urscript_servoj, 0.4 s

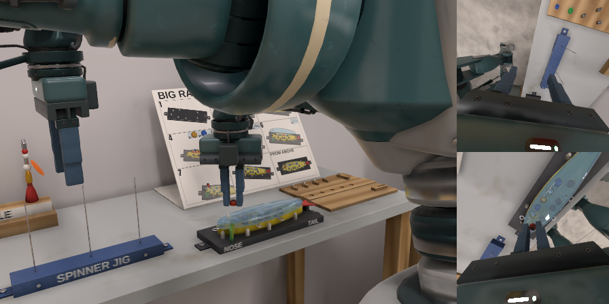R joints 64 11 -80 98 -115 98 122, 385 22 78, 0 -1 -100, -64 -77 1, 13. L joints 114 81 -110 132 -85 90 -40, 323 317 202, 0 0 -100, 100 0 0, 63. Torso joints 429. Base. Camera -233 405 341, 83 -51 -23, -52 -85 -3
servoj([1.1200, 0.1961, -1.3887, 1.7081, -1.9987, 1.7136, 2.1377]) # right
rq_move(224) # right
servoj([1.9946, 1.4193, -1.9188, 2.2962, -1.4777, 1.5790, -0.7055]) # left
rq_move(108) # left
set_torso([0.429])
set_base([0.000, 0.000, 0.0000])

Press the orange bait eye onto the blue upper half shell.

servoj([1.1100, 0.1592, -1.4029, 1.6752, -2.0175, 1.6976, 2.1452]) # right
rq_move(236) # right
servoj([1.9945, 1.4201, -1.9189, 2.2960, -1.4775, 1.5782, -0.7065]) # left
